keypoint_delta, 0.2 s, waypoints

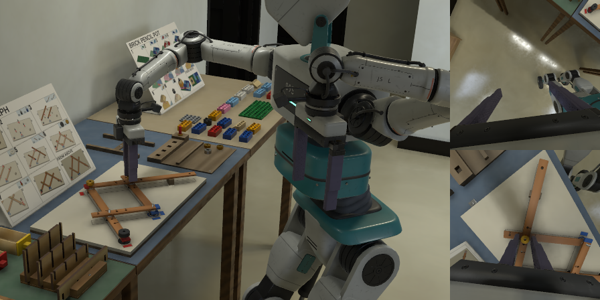R -246 882 1881, 0 100 0, 41 0 -91, 32. L 202 622 1288, 0 100 0, -35 0 94, 128. Base. Camera 942, 1 39 92, 100 -4 0

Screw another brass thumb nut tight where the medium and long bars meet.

R500499500507500469494500530 L499499500 B499500500
